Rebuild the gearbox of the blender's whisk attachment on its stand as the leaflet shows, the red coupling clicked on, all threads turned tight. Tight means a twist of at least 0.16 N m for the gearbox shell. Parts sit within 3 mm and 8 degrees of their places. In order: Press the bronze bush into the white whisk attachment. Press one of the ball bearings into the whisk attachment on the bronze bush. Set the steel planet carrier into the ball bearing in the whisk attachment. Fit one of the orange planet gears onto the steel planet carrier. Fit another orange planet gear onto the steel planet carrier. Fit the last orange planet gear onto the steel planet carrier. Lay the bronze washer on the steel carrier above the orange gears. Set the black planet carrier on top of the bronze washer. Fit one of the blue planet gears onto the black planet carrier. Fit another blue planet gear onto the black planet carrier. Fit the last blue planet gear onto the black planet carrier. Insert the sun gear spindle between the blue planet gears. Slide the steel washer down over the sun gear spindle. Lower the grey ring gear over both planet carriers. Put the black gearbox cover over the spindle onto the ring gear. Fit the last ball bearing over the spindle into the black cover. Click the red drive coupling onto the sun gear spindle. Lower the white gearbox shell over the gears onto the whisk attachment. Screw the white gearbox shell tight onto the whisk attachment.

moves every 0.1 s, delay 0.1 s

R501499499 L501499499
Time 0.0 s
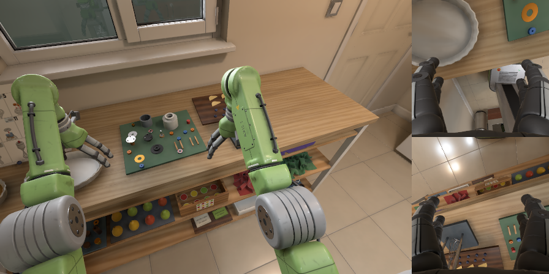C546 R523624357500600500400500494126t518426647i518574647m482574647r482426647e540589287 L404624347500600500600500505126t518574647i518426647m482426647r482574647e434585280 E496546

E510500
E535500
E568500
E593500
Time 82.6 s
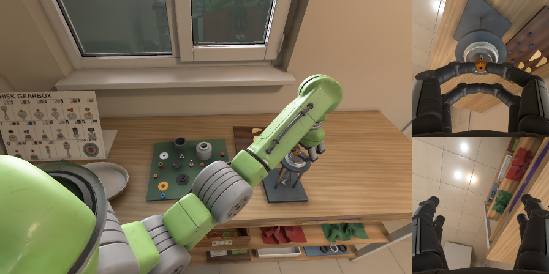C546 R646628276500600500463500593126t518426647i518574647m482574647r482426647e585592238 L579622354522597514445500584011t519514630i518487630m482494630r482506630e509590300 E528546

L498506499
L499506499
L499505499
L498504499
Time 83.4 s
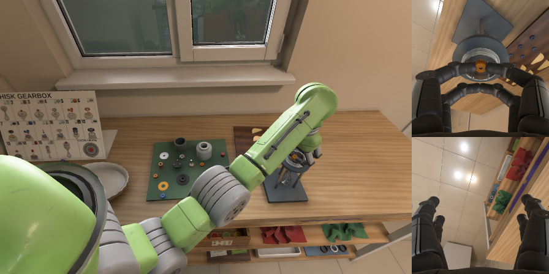C546 R646628276500600500463500593126t518426647i518574647m482574647r482426647e585592238 L579626354522597514445500584011t519514630i518487630m482494630r482506630e508592300 E528546

hold
hold
hold
Lt500497499i500504498m500504498r500496498
Lt500499500i500501500m500501500r500499500
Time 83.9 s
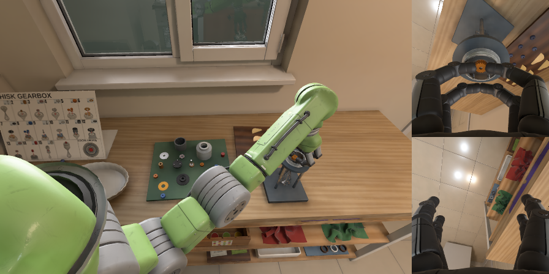C546 R646628276500600500463500593126t518426647i518574647m482574647r482426647e585592238 L579626353522597514445500584011t519514630i518487630m482494630r482506630e508593300 E528546

Lt500501500i500499500m500499500r500501500
Lt500502500i500499500m500498500r500502500
Lt500502499i500498499m500498499r500502499
Lt500503500i500497500m500497500r500503500
Lt500507500i500493500m500489500r500512500
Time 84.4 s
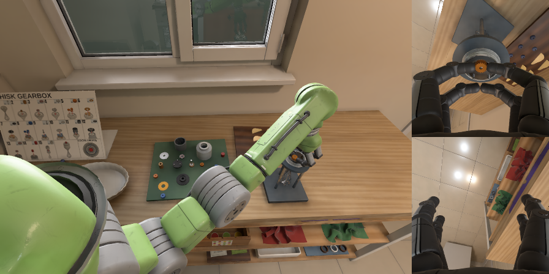C546 R646628276500600500463500593126t518426647i518574647m482574647r482426647e585592238 L579626353522597514445500584017t519517630i518484630m482491630r482509630e508593300 E528546

Lt500504500i500495500
Lt500501500i500498500m500492500
hold
hold
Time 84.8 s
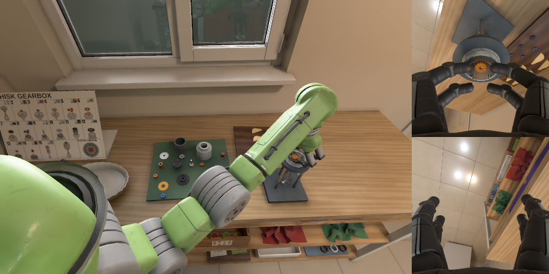C546 R646628276500600500463500593126t518426647i518574647m482574647r482426647e585592238 L579626353522597514445500584025t519521630i518479630m482482630r482519630e508593300 E528546

hold
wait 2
L494491500500497500500t500501500i500499500m500498500r500501500
L487484502500492500500
L472489504500483500500
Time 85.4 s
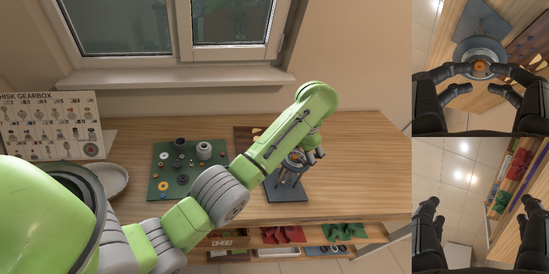C546 R646628276500600500463500593126t518426647i518574647m482574647r482426647e584592238 L577624354521597515442500582025t519520630i518480631m482480630r482520630e508592299 E528546

L458498505500474500500
L450506506500469500500
L448512507500466500500
L448515506499466500500
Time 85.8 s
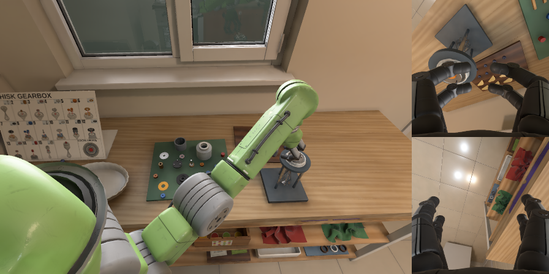C546 R646628276500600500463500593126t518426647i518574647m482574647r482426647e585592238 L560624357514596522415500553026t519521630i518479631m482479630r482521630e499593296 E528546

L448516506499466501500
L448517505500466501500
L448517504500466501500
L448517503500466501500
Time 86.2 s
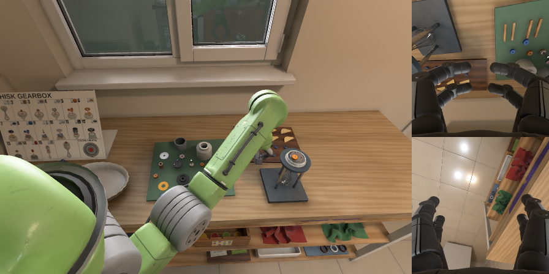C546 R647628276500600500463500593126t518426647i518574647m482574647r482426647e585592238 L534632360500597526400501498026t519521630i518479631m482479630r482521630e486598289 E528546

L447517503500466501500
L448517503500467500500
L449517502499467500500
L449517501499466501500
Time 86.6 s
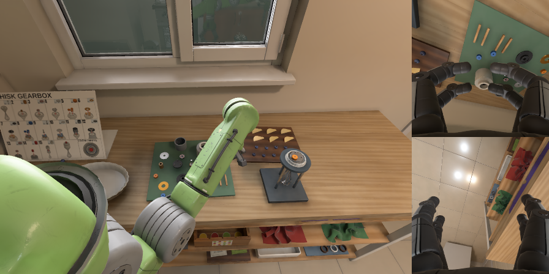C546 R647628276500600500463500593126t518426647i518574647m482574647r482426647e585592238 L514638361489597523411501455026t519521630i518479631m482479630r482521630e480603287 E528546

L449517500500466501500
L448517500500465501500
L449517500500465500500
L449517499500465500500
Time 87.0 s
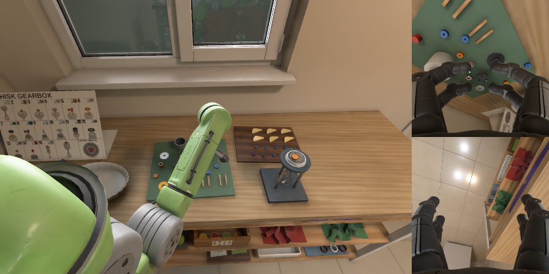C546 R647628276500600500463500593126t518426647i518574647m482574647r482426647e585592238 L489647361478597512452500412026t519521630i518479631m482479630r482521630e472606285 E528546

L449517498500465501500
L450517498500465501500
L451517499500465501500
L451517499500465501500
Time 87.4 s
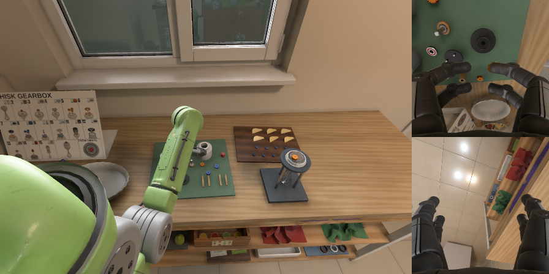C546 R647628276500600500463500593126t518426647i518574647m482574647r482426647e585592238 L467655361475597499504500400026t519521630i518479631m482479630r482521630e468606287 E528546

L452518499500467500500
L457518500501478500500
L465518501501490501500
L477515500
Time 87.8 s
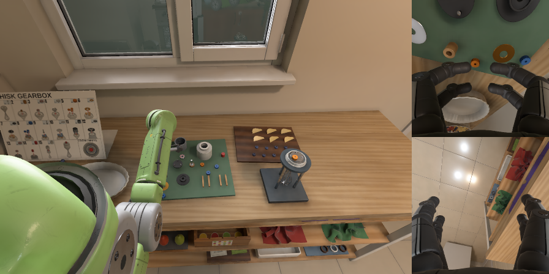C546 R647628276500600500463500593126t518426647i518574647m482574647r482426647e585592238 L450662361477597490537499407026t519521630i518479631m482479630r482521630e464607289 E528546

L488512500
L495507500
hold
L500500499500500500500
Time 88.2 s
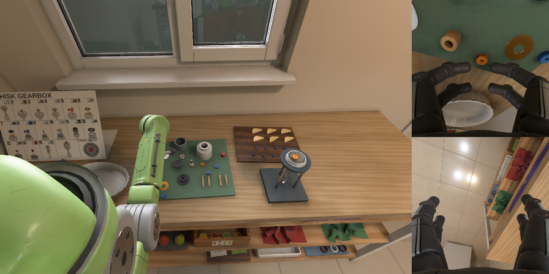C546 R647628276500600500463500593126t518426647i518574647m482574647r482426647e585592238 L445667361476597490538500407026t519521630i518479631m482479630r482521630e462610290 E528546

hold
hold
L500502499
L501506498
Re501499501 L501508498e500509500
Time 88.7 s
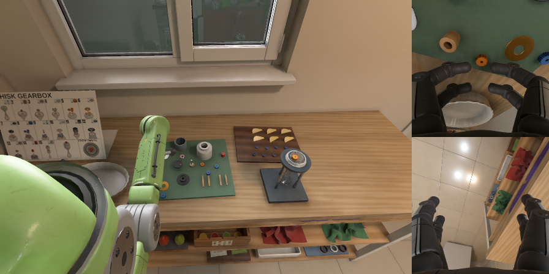C546 R647628276500600500463500593126t518426647i518574647m482574647r482426647e585592238 L446668361476597490538500408026t519521630i518479631m482479630r482521630e462611290 E528546

L500507499
L500504500
L500502500
hold
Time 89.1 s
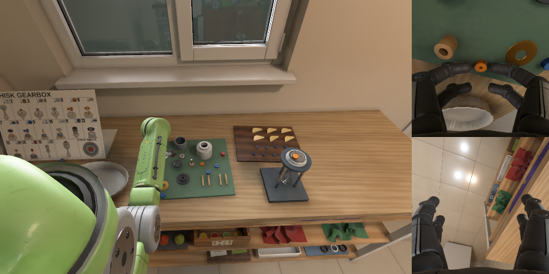C546 R647627276500600500463500593126t518426647i518574647m482574647r482426647e585591238 L446670361476597490538500408026t519521630i518479631m482479630r482521630e462612290 E528546

L499500499
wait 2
Lt500497500i500502500m500502500r500498500
Lt500494500i500505500m500504500r500495500
Lm500504500
Li500505500m500504500r500495500
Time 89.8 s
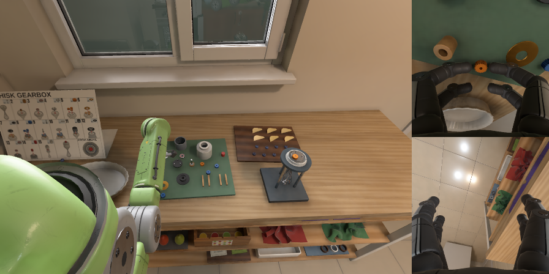C546 R647627276500600500463500593126t518426647i518574647m482574647r482426647e585591238 L446670361476597490538500407021t519518630i518481630m482480630r482519630e462612290 E528546

Lt500498500i500505500m500504500r500495500
Lt500498500i500505500m500504500r500495500
Lt500502500i500499500m500504500r500495500
Lm500504500r500495500
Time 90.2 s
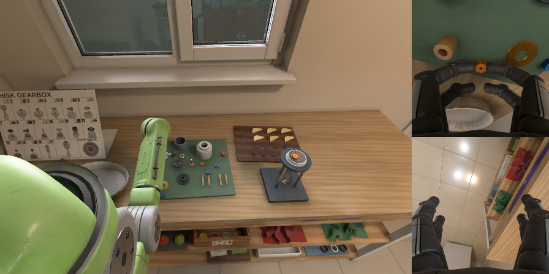C546 R647627276500600500463500593126t518426647i518574647m482574647r482426647e585591238 L446670361476597490538500407013t519515631i518486631m482486630r482512630e462612290 E528546

Lm500504501r500495501
Lm500504500r500495500
Lm500505500r500496500
Lm500505500
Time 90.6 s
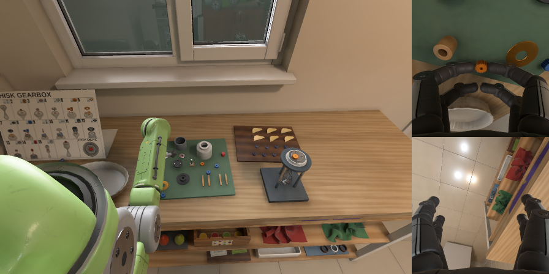C546 R647627276500600500463500593126t518426647i518574647m482574647r482426647e585591238 L446670361476597490538500407016t519517630i518484630m482490631r482507631e462612290 E528546

Lt500499500m500502500r500499500
Lt500496499i500504499m500503498r500496498
Lt500494498i500507497m500506496r500492496
Lr500493496
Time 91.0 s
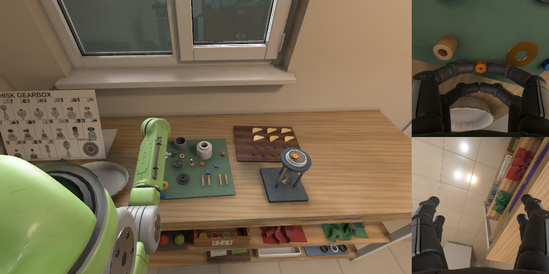C546 R647627276500600500463500593126t518426647i518574647m482574647r482426647e585591238 L446670361476597490538500407013t519515630i518485630m482493631r482505631e462612290 E528546

Lr500493496
Lt500496498i500506497
Lm500507496r500493496
Lt500495498
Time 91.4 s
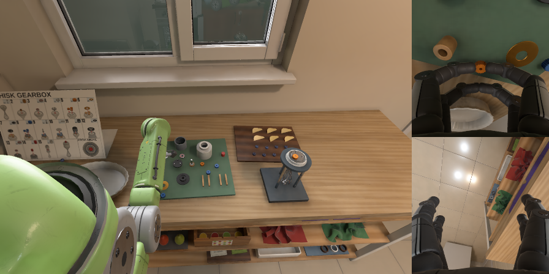C546 R647627276500600500463500593126t518426647i518574647m482574647r482426647e585591238 L446670361476597490538500407012t519514630i518486630m482493630r482504631e462612290 E528546

Li500507498
L500498499
L500489499500501500500t500497499i500506498m500506497r500494497
L503480499500504500500t500498499i500504498m500504498r500496498
